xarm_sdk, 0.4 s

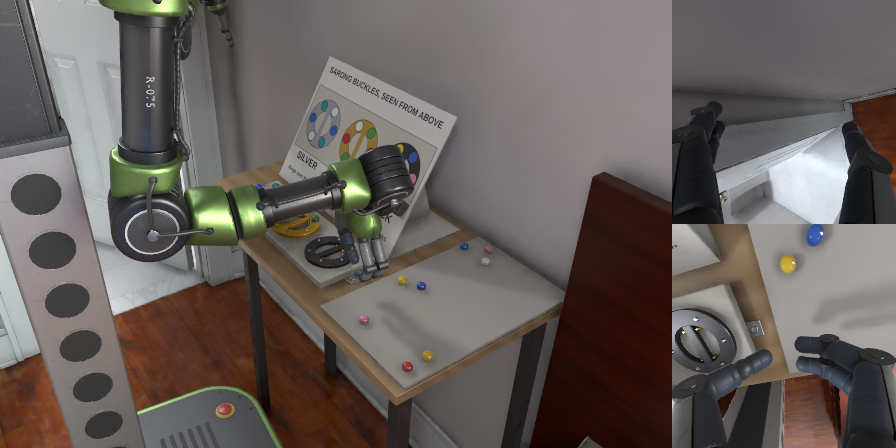R 352 -182 57, 0 1 -100, -2 -100 -1, 22, tips 0 -20 130, 12 19 130, -12 19 131. L 451 762 260, 42 63 -66, -16 -66 -73, 126, tips 0 75 145, 12 -74 147, -12 -74 147. Base. Camera -102 -991 749, 38 75 -54, 89 -45 -1
right.set_servo_cartesian([351.6, -182.3, 56.8, -179.3, 0.1, -1.1])
right.set_gripper_position(148)
right.move_thumb(0.0, -20.2, 129.8)
right.move_index(11.5, 18.7, 130.5)
right.move_middle(-11.5, 18.9, 130.6)
left.set_servo_cartesian([451.3, 761.6, 259.6, -132.1, -10.1, -24.6])
left.set_gripper_position(850)
left.move_thumb(0.0, 75.2, 145.4)
left.move_index(11.5, -74.1, 146.5)
left.move_middle(-11.5, -74.1, 146.5)
base.move(0.0, 0.0, 0.0)

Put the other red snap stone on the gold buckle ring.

right.set_servo_cartesian([337.1, -296.1, 55.8, -179.9, -0.2, -19.3])
right.set_gripper_position(150)
right.move_thumb(0.0, -20.0, 130.0)
right.move_index(11.5, 18.8, 130.4)
right.move_middle(-11.5, 19.4, 130.6)
left.set_servo_cartesian([451.5, 761.6, 259.4, -132.1, -10.0, -24.6])
base.move(0.1, -0.1, 0.0)
